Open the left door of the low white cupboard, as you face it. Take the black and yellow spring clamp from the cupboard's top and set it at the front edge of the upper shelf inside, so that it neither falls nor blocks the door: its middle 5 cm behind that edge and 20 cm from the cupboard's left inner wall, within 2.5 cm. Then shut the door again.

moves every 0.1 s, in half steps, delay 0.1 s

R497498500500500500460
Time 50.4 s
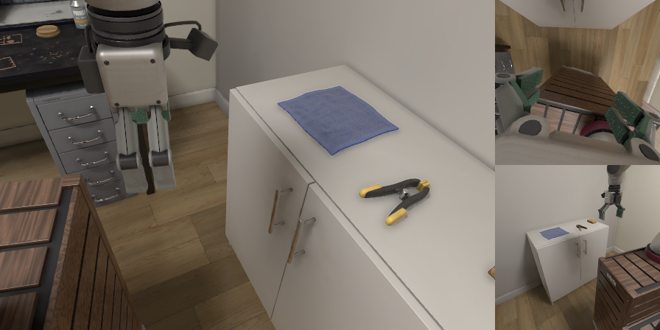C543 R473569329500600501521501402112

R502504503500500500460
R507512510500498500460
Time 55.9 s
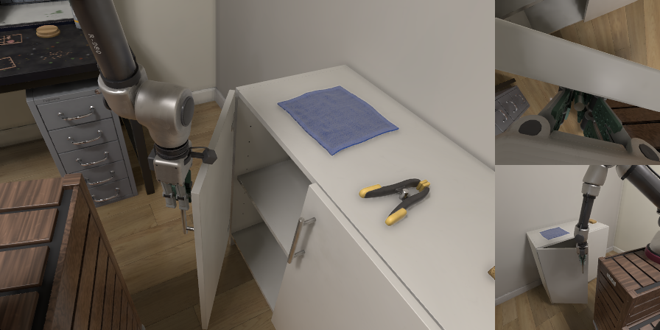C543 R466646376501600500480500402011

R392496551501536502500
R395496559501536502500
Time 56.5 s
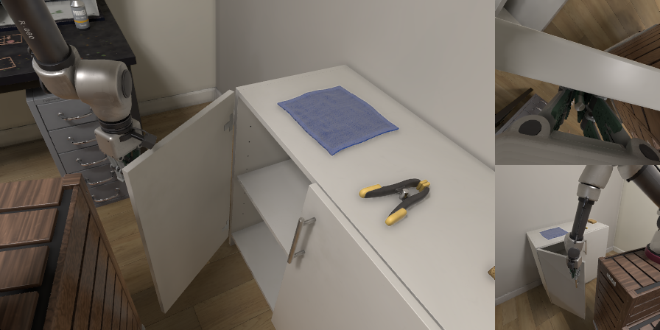C543 R432646396500600499440499420011

R422496594503536500500
R428498599503536500500
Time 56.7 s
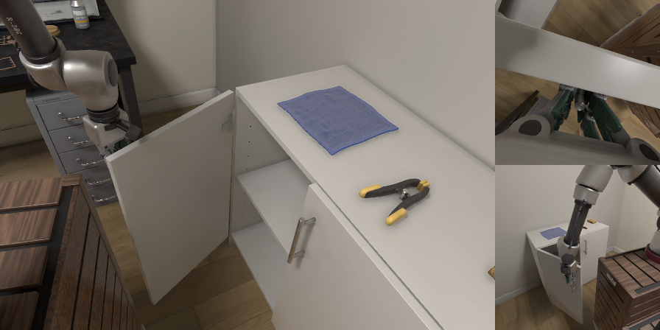C543 R426646402501600498432499427011

R436498601504534499500
R450498592504530499500
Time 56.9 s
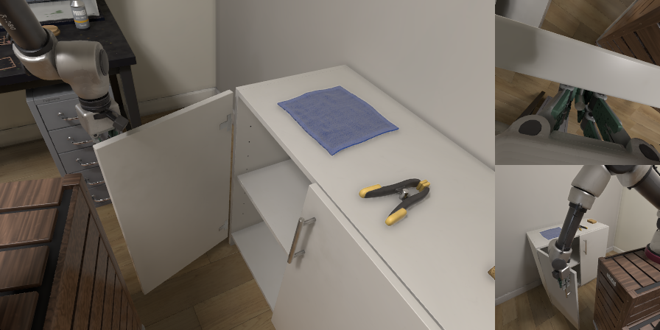C543 R418645412500600498422499437011

R462498578504526499500
R476498556503518500500
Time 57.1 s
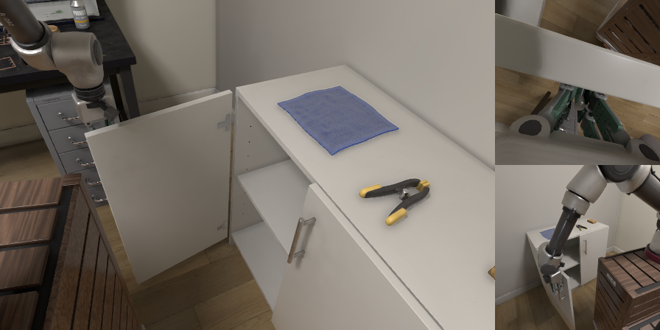C543 R412645424500600498414499449011

R486498536503510500524
hold
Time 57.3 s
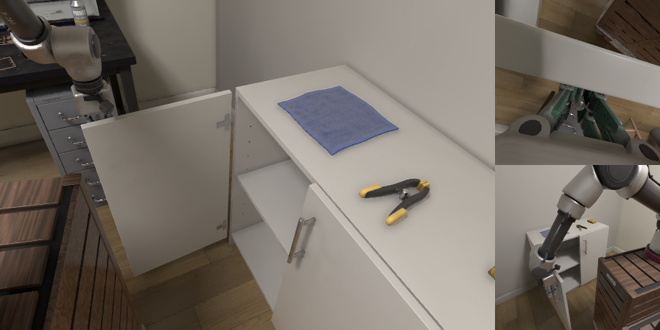C543 R410645429500600499411499454011

R499498506
hold
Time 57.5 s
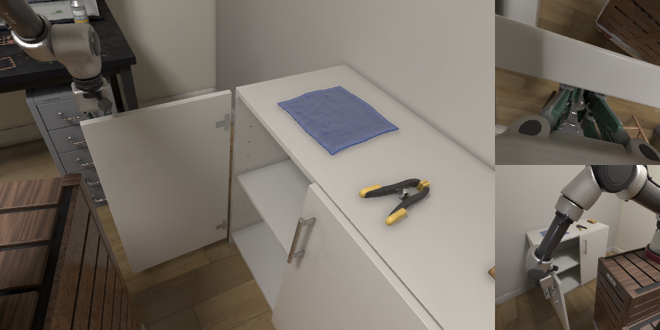C543 R409645430500600499410499455011

hold
hold
hold
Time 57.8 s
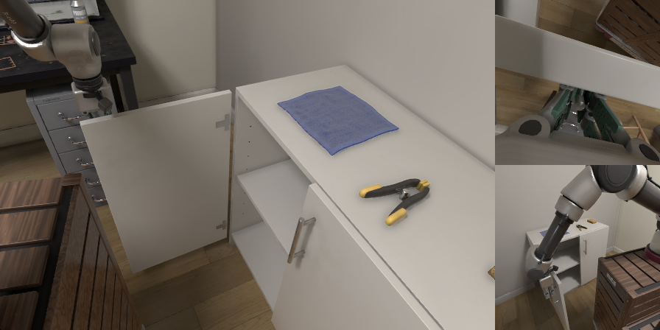C543 R409645430500600499411499455013

hold
hold
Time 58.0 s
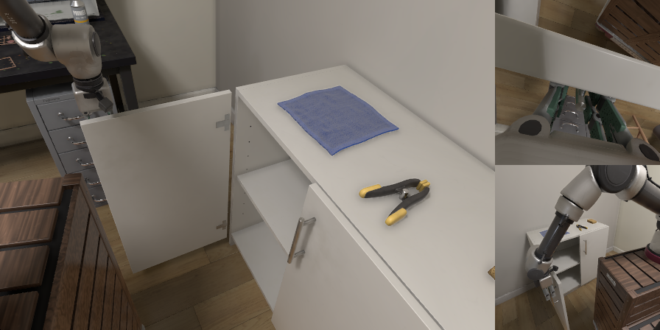C543 R410646430500600499411499455035

hold
hold
hold
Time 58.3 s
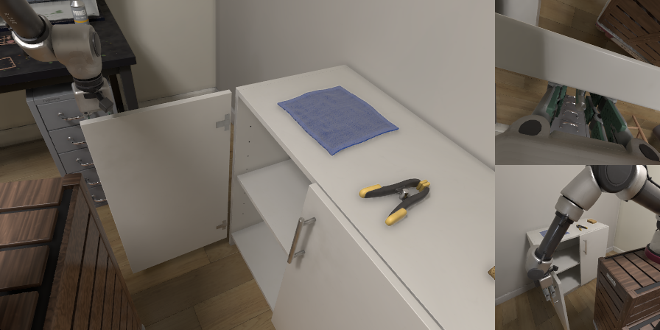C543 R410646430500600500411500454035

R499484498
R499470498
R500444503
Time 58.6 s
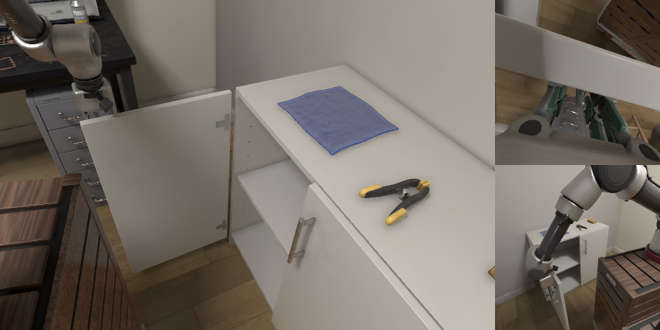C543 R410645430500600500411500454035

R503422508502498499500
R522406524502490499500
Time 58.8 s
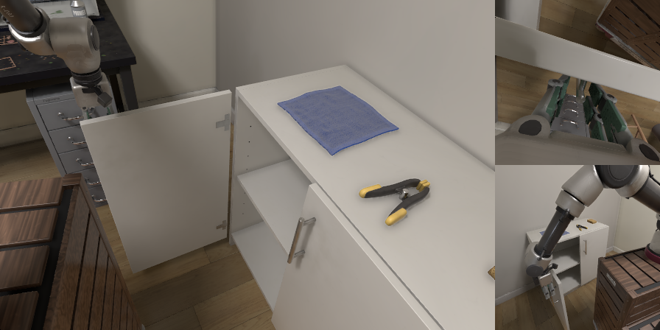C543 R410638431500600500411500454035

R544406535500482497540
R569416539500476497540
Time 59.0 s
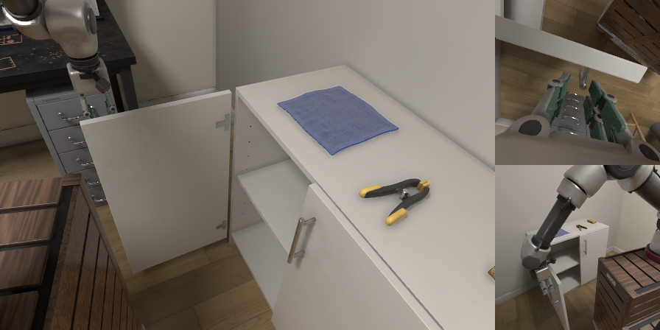C543 R413629434500600501413501451035

R583424532501472494540
R599440516501470494540
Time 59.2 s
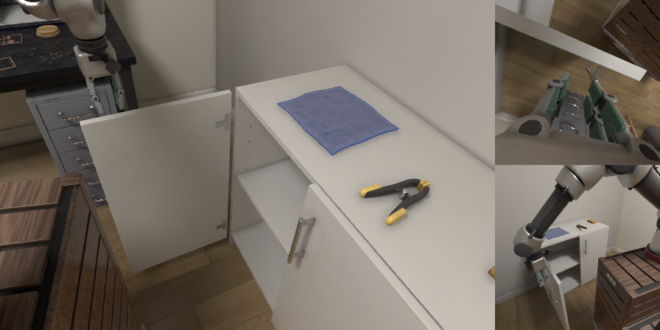C543 R420620438501600501418502443045

R605450500500470493523
R611462483498472494500
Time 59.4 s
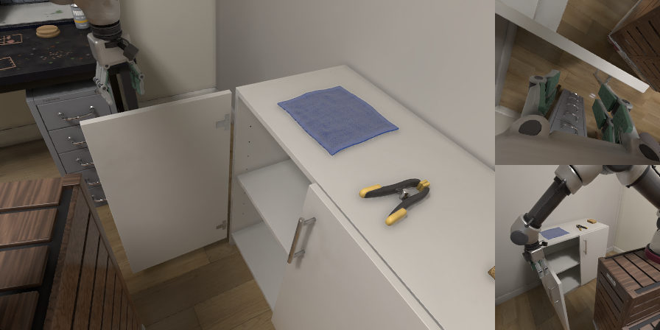C543 R428616439503600501423503436077

R611472471498472494500
R612480461498472494500
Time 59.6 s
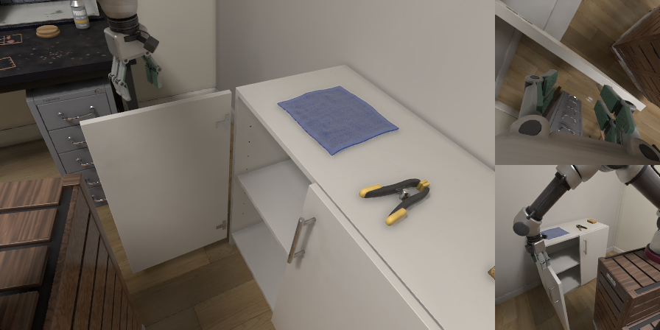C543 R442611437505600501432504427076

R609484457497474492500
R610484455497474492500
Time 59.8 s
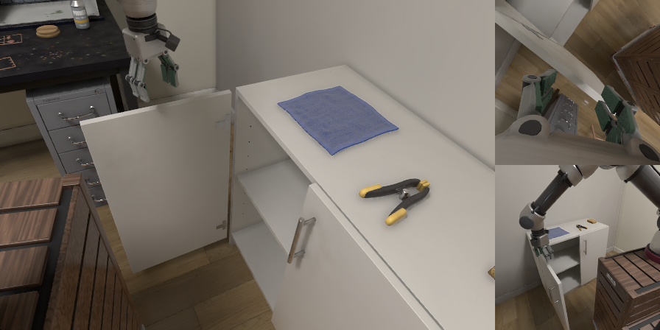C543 R454610433506600501439505421079

R609486453497474492500
R609488450497474492500
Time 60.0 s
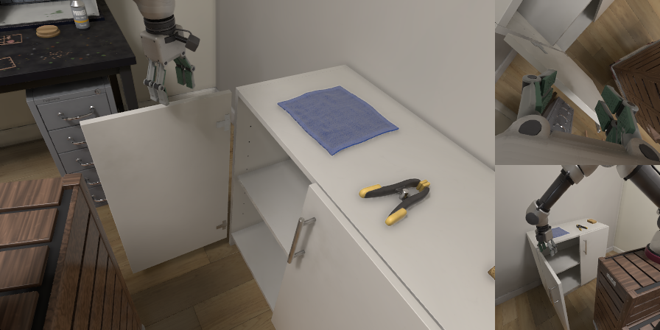C543 R465608428509600501447505415079

R609488453499476491500
R609490453499476491500
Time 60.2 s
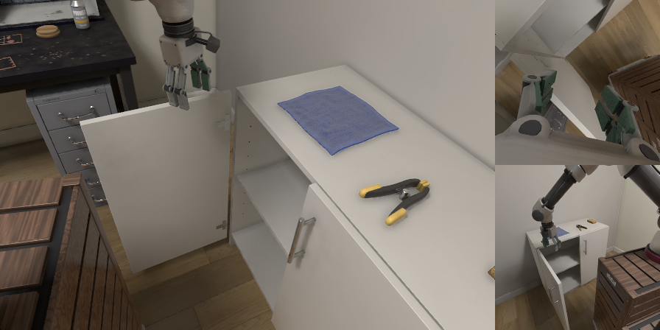C543 R476608423511599501455506411079

R608490451497476492500
R606490450498476494500
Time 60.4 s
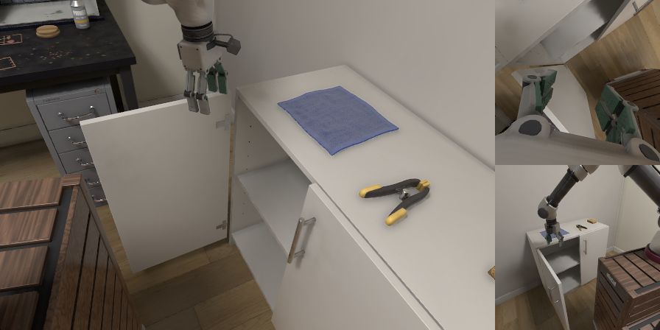C543 R488607419513599502463507407079

R606490450500476493500
R605490448499474491500
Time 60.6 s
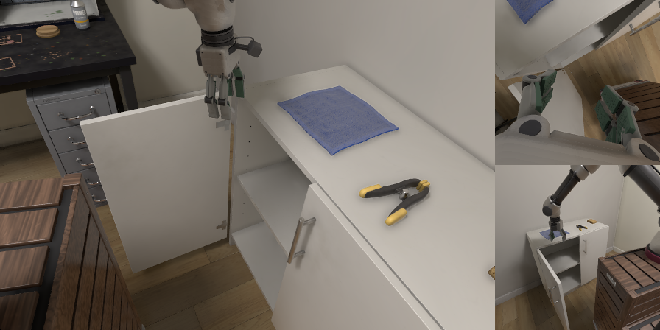C543 R499606414515599502472507404079

R607492447499474491500
R607492447499476491500
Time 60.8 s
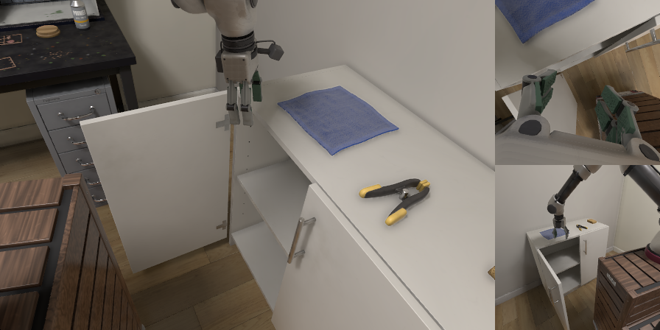C543 R507606410517599503479507403079

R606492445499476491500
R604492446499476491500
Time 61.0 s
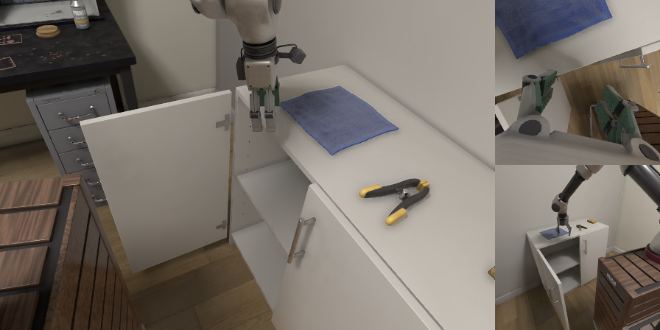C543 R521605403519598505490507401079

R606492445498476490500
R606494445498476490500
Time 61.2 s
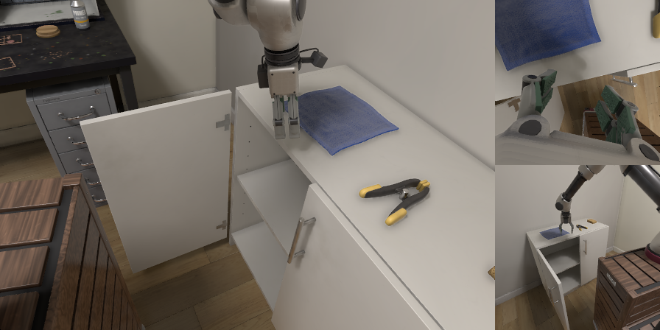C543 R532605397522597506499506400079

R605494444498476490500
R605494444500476490500
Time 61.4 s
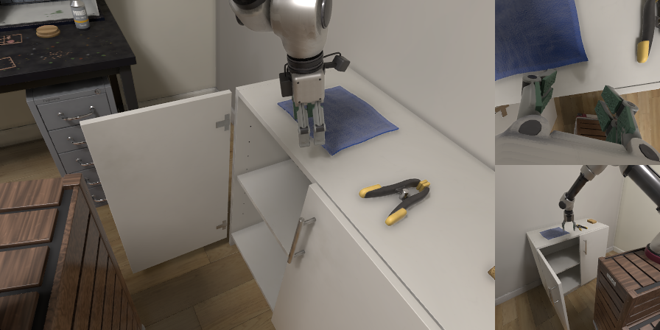C543 R543604392524597507508505400079

R606492445500476490500
R605494444500476490500
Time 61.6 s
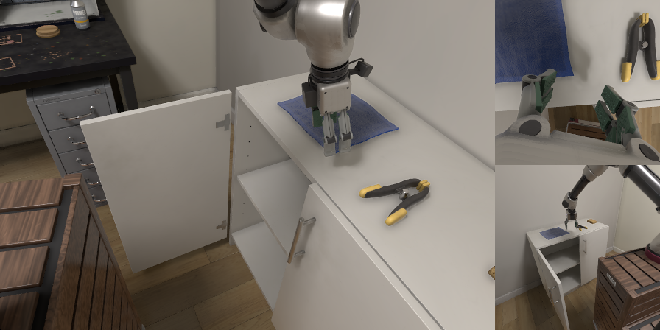C543 R554604386527596509517505402079

R603494445501476487500
R603494445501476487500
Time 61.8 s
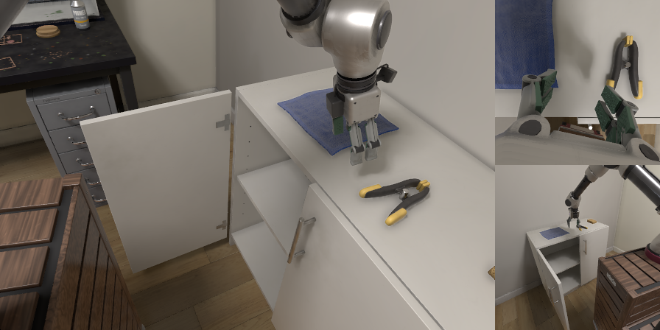C543 R565604380529595512526504403079

R602496443501476487500
R592502447501478487500
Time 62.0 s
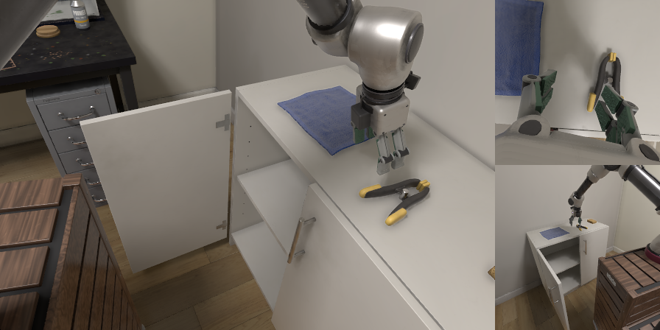C543 R575604374532594514534503406079

R577504453499480488500
R549510468499488491500
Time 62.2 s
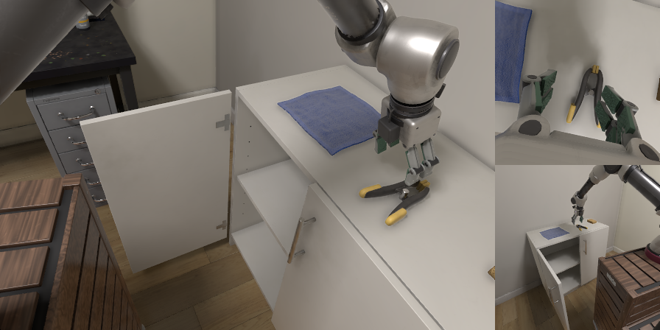C543 R583604370533593517540502408079

R525512483501494494500
R507510493500498497500
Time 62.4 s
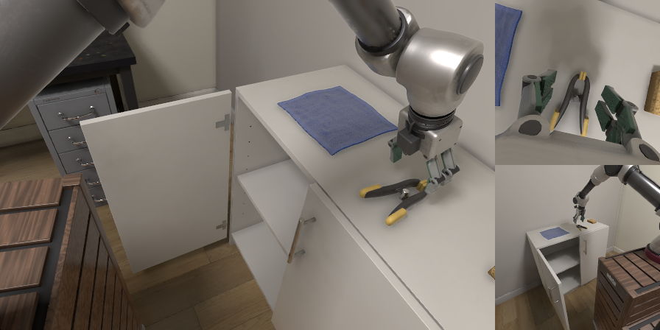C543 R589605366535592518545500411079

hold
hold
